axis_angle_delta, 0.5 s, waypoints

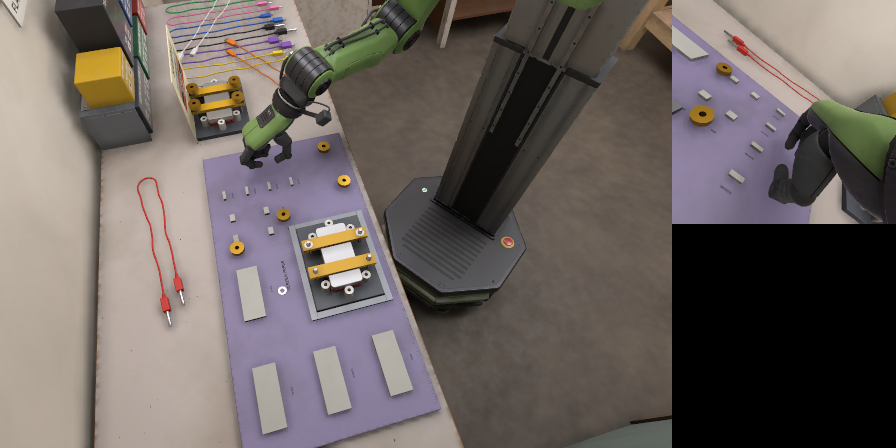R 543 -315 42, 1 0 -100, 88 -48 1, 13, tips 18 27 107, 17 67 108, 6 44 74, -10 41 66. Base. Camera 877 147 728, -39 -32 -86, -64 77 1

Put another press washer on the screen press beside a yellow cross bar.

position: -3.1 -6.2 -1.6; rotation: -0.02 -0.01 -1.00 11.3; gripper: 1.3; thumb: 0.0 0.0 0.0; index: 0.0 0.0 0.0; middle: 0.0 0.0 0.0; ring: 0.0 0.0 0.0
base: 0.0 0.0 0.0
